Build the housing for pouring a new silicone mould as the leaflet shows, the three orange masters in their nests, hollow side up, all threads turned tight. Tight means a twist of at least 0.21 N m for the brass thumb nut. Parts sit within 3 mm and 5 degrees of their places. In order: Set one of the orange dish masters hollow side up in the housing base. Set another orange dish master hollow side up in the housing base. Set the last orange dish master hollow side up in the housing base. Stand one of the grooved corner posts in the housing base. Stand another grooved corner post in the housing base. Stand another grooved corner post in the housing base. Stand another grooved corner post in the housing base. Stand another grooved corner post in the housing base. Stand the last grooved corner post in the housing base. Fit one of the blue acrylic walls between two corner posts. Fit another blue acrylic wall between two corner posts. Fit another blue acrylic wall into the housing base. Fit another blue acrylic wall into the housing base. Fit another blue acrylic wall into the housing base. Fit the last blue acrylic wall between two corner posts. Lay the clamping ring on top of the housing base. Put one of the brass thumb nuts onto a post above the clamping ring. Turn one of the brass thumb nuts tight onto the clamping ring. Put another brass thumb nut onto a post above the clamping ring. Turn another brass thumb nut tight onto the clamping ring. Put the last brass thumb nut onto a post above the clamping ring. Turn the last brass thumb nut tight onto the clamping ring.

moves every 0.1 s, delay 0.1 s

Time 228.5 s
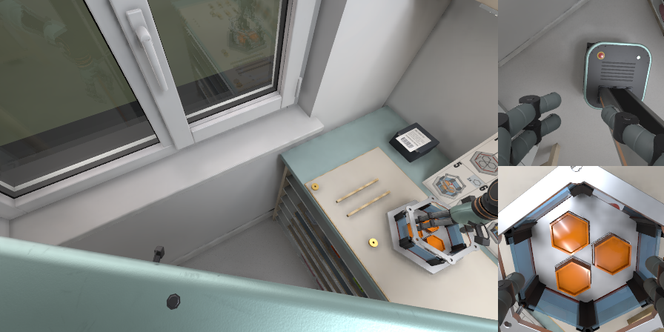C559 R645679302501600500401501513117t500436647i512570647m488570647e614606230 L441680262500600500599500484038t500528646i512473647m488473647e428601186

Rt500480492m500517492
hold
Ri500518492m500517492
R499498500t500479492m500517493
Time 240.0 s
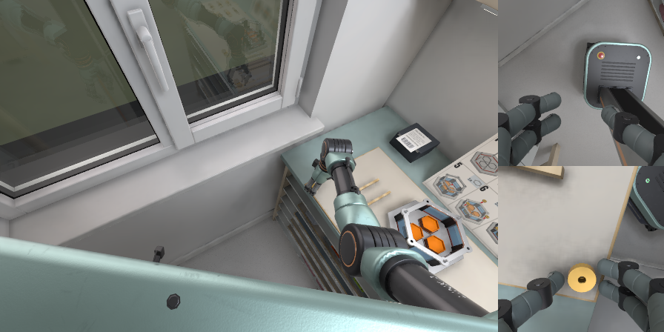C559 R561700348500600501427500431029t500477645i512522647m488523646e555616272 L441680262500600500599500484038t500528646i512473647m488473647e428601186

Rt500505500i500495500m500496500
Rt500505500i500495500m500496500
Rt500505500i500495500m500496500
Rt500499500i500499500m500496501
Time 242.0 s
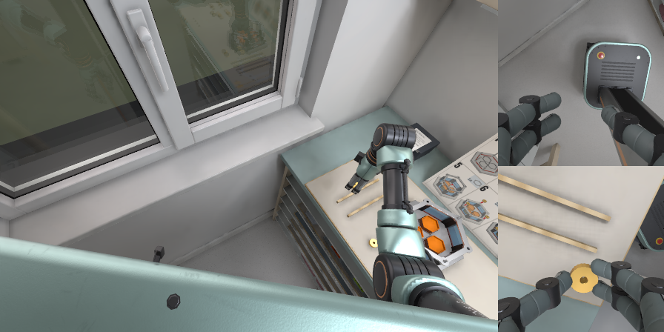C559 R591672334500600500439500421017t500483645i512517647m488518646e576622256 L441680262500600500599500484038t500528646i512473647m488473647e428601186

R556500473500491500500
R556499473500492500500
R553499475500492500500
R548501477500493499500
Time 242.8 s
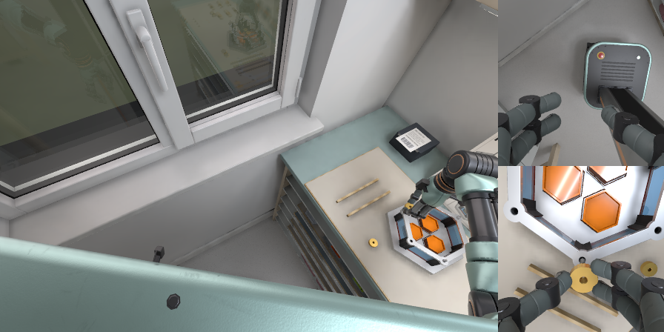C559 R626676317499600500455500411017t500483645i512517647m488518646e602614242 L441680262500600500599500484038t500528646i512473647m488473647e428601186

R500500499500500499500
hold
hold
R498500500
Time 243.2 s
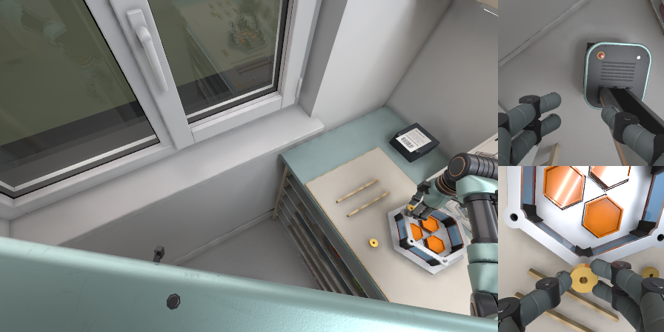C559 R626676317500600500455500411017t500483645i512517647m488518646e602614241 L441680262500600500599500484038t500528646i512473647m488473647e428601186

R498502500
R498503500
R499503500500501500500
R499503499
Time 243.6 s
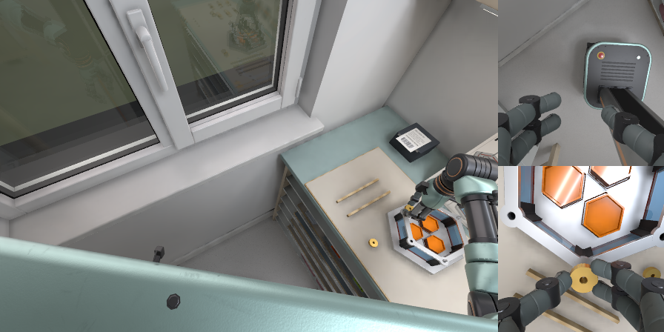C559 R626678317500600500454500411017t500483645i512517647m488518646e601614242 L441680262500600500599500484038t500528646i512473647m488473647e428601186

R499503499
R499504499
R499503499
R499503499
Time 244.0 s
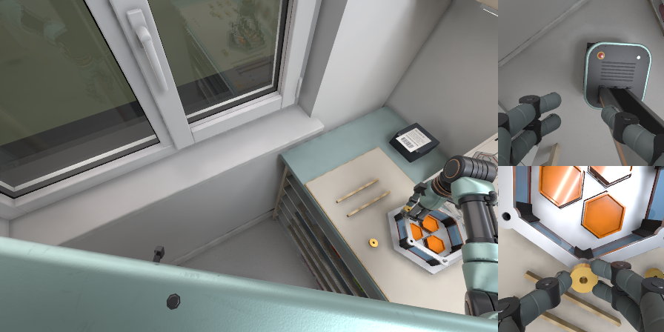C559 R626680317500600500454500411017t500483645i512517647m488518646e601615242 L441680262500600500599500484038t500528646i512473647m488473647e428601186

R499502500
R499501500
R500500499
R500501499
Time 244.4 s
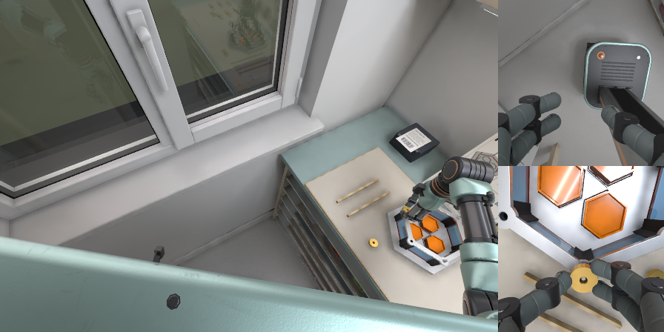C559 R626680317500600500454500411017t500483645i512517647m488518646e600615242 L441680262500600500599500484038t500528646i512473647m488473647e428601186

hold
hold
R500500499500507500500
R500500499500518500500
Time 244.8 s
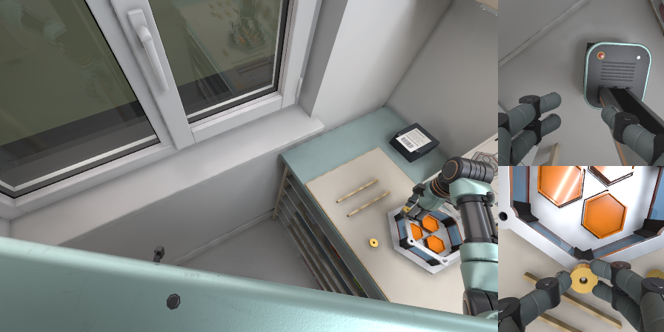C559 R626681317500600500451500413017t500483645i512517646m488518646e601615242 L441680262500600500599500484038t500528646i512473647m488473647e428601186

R500500499500534500500t500510496i500491497
R500500499500548500500
R500500498500555500500
R500500498500557500500
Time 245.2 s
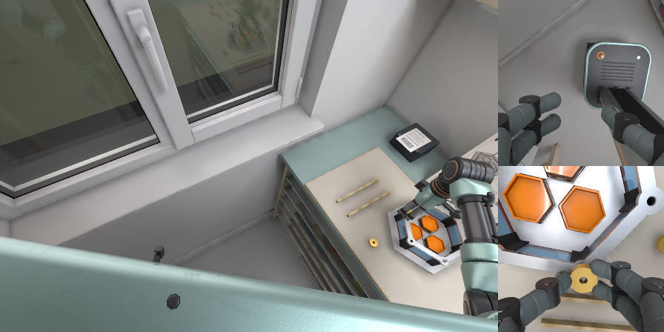C559 R626681317500600500409500458017t500483645i512517646m488518646e601615242 L441680262500600500599500484038t500528646i512473647m488473647e428601186

R500500498500556500500
R499500498500556500500
R499500499500557500500
R499500499500556500500
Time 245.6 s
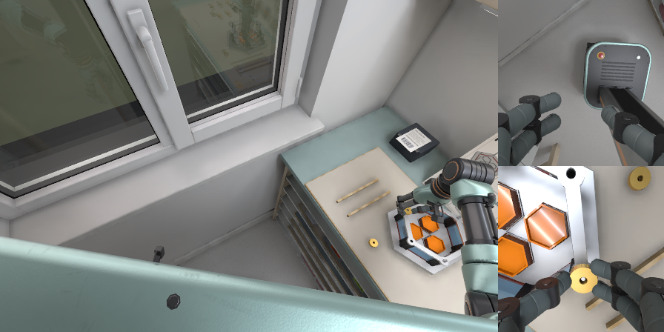C559 R626681317500600500407500538017t500483645i512517646m488517646e601615242 L441680262500600500599500484038t500528646i512473647m488473647e428601186

R499500499500556500500
R499500499500557500500
R499500499500556500500
R499500499500558500500
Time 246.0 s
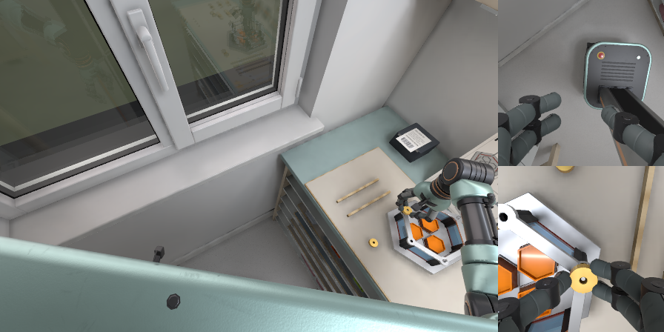C559 R626681316500600500465500594017t500483645i512517646m488517646e601615242 L441680262500600500599500484038t500528646i512473647m488473647e428601186

R499500500500556500500
R499500500500557500500
R499500500500557500500
R500500500500556500500
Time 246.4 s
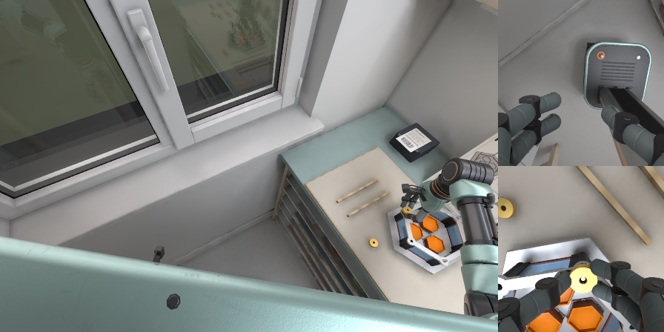C559 R625681317500600500544500590017t500483645i512517646m488517646e601615242 L441680262500600500599500484038t500528646i512473647m488473647e428601186

R500500500500557500500
R500500500500558499500
R500500500500557499500
R500500500500557500500
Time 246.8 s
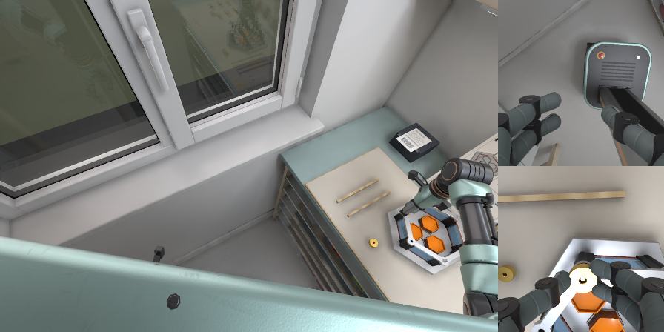C559 R625681317500600500596500529017t500482645i512516646m488517646e601615242 L441680262500600500599500484038t500528646i512473647m488473647e428601186

R500500500500557500500
R500500500500556500500
R500500500500557500500
R501500499500556500500
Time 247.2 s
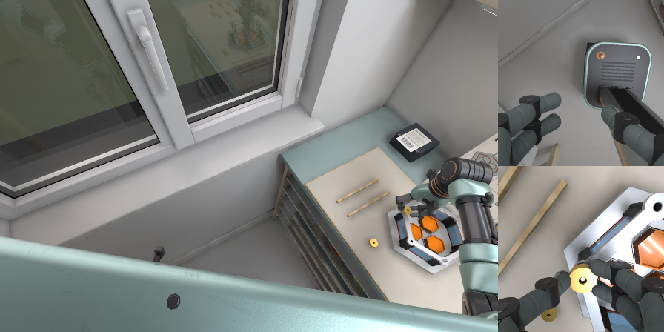C559 R625681317500600500586500450017t500482645i512516646m488517646e600615242 L441680262500600500599500484038t500528646i512473647m488473647e428601186

R501500499500557500500
R501500499500557500500
R500500499500557500500
R500500499500553500500
